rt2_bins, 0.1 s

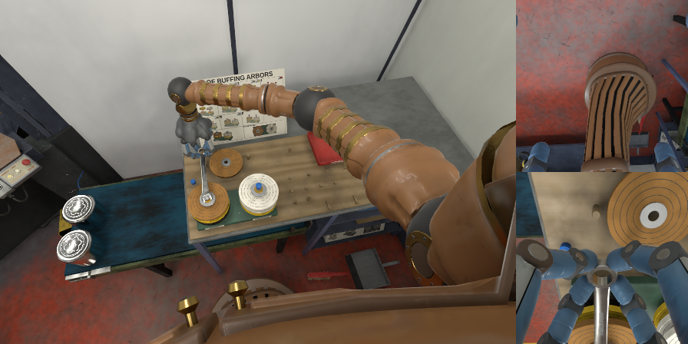R 710 28 158, -10 -1 -99, -77 -63 8, 24, tips 0 -20 177, 20 0 177, 2 23 178, -23 -1 178. L -32 667 360, 0 0 -100, 82 58 0, 195, tips 0 110 179, 110 0 179, 0 -110 179, -110 0 179. Base. Head -17 60. Camera 101 -17 989, 47 -15 -87, -29 -96 0

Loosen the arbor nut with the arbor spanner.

0 128 130 128 128 128 130 244 128 128 128 128 128 128 128 128 128 128 128 128 128 128 128 128 128 128 0 128 128 128 128 128 128 128 128 128 128 128 128 128 128 128 128 128
